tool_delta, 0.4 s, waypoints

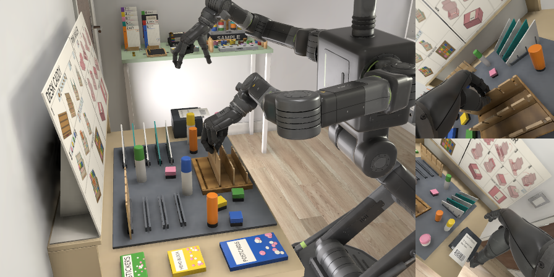R -58 397 1434, 0 100 0, -93 0 -36, 96, tips 15 -12 123, 24 105 124, 6 106 125, -10 40 66, -21 39 60. L 7 573 1112, -11 99 -7, 97 12 19, 0, tips 15 -40 124, 24 -53 125, 6 -54 125, -10 -43 56, -22 -41 51. Base. Camera 676, -1 44 90, 100 2 0

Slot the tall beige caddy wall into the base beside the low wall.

R501501500499499500500t500500500i500500500m500500500r500500500l501500500 L500501508500504500500t502482493i497510496m499508496r500500499l501500500 B500500500
